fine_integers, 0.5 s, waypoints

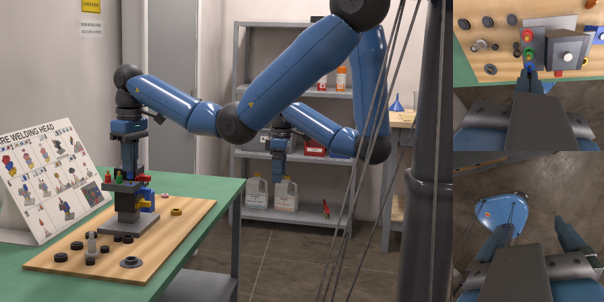R 292 -325 970, 0 0 -100, 0 -100 0, 94. L 624 67 1061, 0 0 -100, -25 -97 0, 6. Base. Camera 71 1314 1395, 23 -95 -21, -97 -24 3
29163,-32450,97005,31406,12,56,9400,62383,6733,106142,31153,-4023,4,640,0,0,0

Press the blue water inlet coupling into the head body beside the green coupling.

29229,-32452,96979,31409,13,47,9400,62530,6617,105993,31156,-4021,-14,45,15,4,3
